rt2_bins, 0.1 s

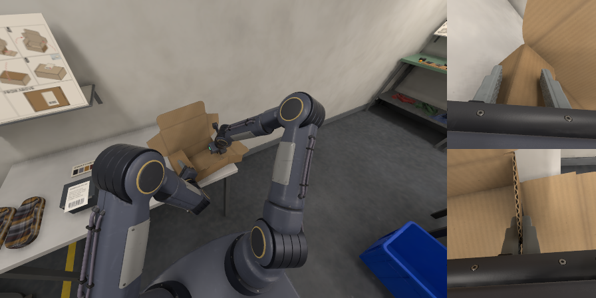R 567 -253 22, 44 2 -90, 6 -100 1, 2. L 504 -28 82, 97 13 -22, 25 -72 65, 50. Base. Camera 43 -37 664, 60 -30 -74, -45 -90 0

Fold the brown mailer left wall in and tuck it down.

0 128 128 128 128 128 128 247 128 127 127 141 133 126 139 128 128 128
